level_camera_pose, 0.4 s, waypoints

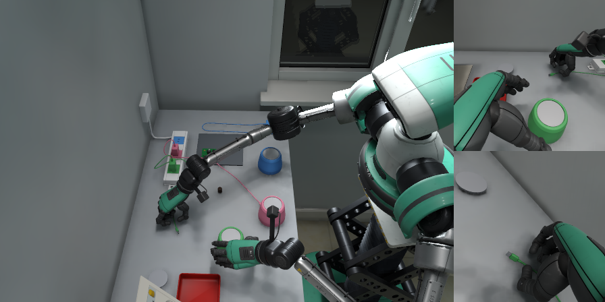R -184 1097 763, 3 99 -10, -94 0 -35, 10, tips 18 29 106, 18 65 108, 7 43 74, -10 40 66, -21 39 59. L 11 1000 627, -11 76 64, 99 0 17, 96, tips 15 13 123, 22 -106 124, 4 -106 125, -13 -107 122, -28 -104 102. Base. Camera 1962, -1 71 71, 100 1 0
R454774441503599490406500465010t500500500i500500500m500500500r500500500l500500500 L503750407489576564599500517096t500500500i500500500m500500500r500500500l500500500 B500500500

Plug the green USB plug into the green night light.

R455780439503599490404500472010t499500501 Lt500500499r500501500
